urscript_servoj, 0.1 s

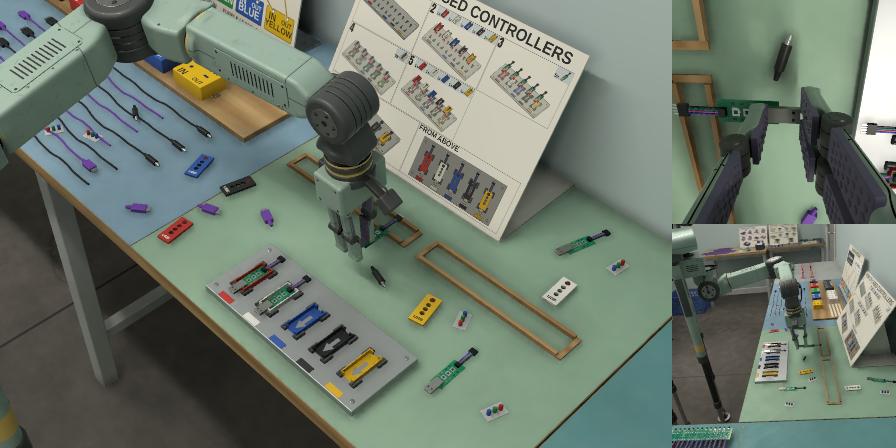R joints 10 101 90 97 86 88 7, 523 -464 66, 11 -5 -99, -91 41 -12, 24. Torso joints 605. Base. Camera -364 -806 1006, 66 28 -69, 39 -92 0
servoj([0.1762, 1.7577, 1.5682, 1.6930, 1.5063, 1.5335, 0.1217])
rq_move(204)
set_torso([0.605])
set_base([0.000, 0.000, 0.0000])

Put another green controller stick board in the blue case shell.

servoj([0.1875, 1.7685, 1.5484, 1.8467, 1.4878, 1.5426, -0.0437])
rq_move(212)
set_base([0.000, 0.000, 0.0001])
